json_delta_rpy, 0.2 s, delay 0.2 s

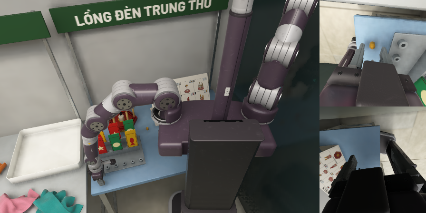R 259 -309 379, 0 0 -100, -93 -38 0, 94. L 0 558 19, 0 -1 -100, 99 17 0, 44. Base. Camera -590 164 1140, 72 6 -69, 4 -100 -5

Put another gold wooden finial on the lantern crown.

{"left": {"position": {"x": -0.1, "y": -0.2, "z": -5.4}}}
